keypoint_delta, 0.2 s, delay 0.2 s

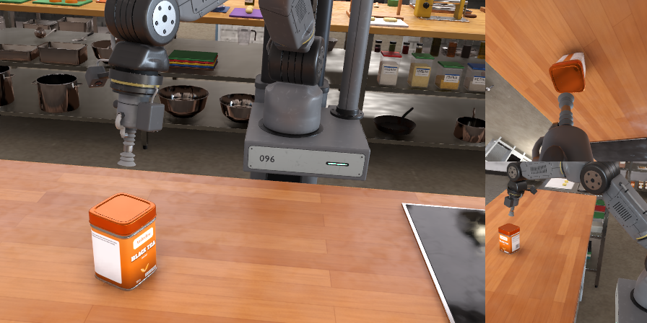R -144 306 636, -11 97 -21, 47 24 85, 40. Camera 479, 2 42 91, 100 -5 0

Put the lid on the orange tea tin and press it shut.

R521465538481474466477495460
